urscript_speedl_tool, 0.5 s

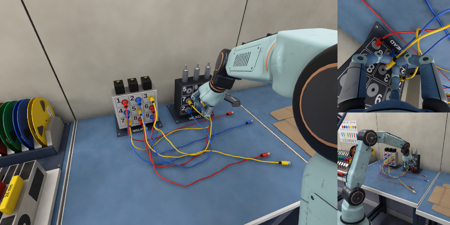R 138 403 552, -15 89 43, -84 12 -53, 9, tips 0 -15 134, 9 8 131, -5 9 131. Base. Head -18 38. Camera 488, 0 62 79, 100 0 0

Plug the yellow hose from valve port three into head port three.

speedl(in_tool([-0.023, -0.007, 0.011, 0.01, -0.03, -0.04]), a=5)
rq_move(255)
set_thumb([0.000, 0.000, 0.000])
set_index([0.000, 0.000, 0.000])
set_middle([0.000, 0.000, 0.000])
set_base([0.000, 0.000, 0.000])
set_head([0.00, 0.00])
